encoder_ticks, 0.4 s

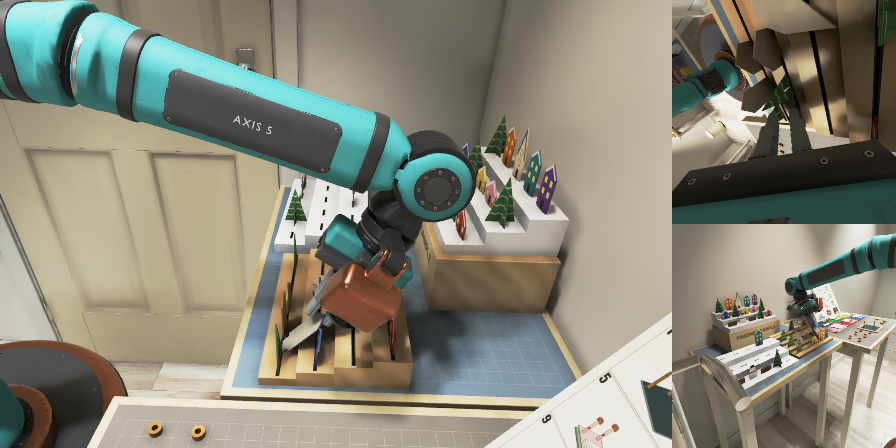R joints -16 18 89 -5 104 94, 691 161 77, -48 -23 -85, 85 14 -51, 16. Camera 837 -243 475, -26 81 -53, 95 32 2
1865,2253,3065,1988,3230,3122,16

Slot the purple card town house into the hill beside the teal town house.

1863,2240,3075,1989,3233,3124,16
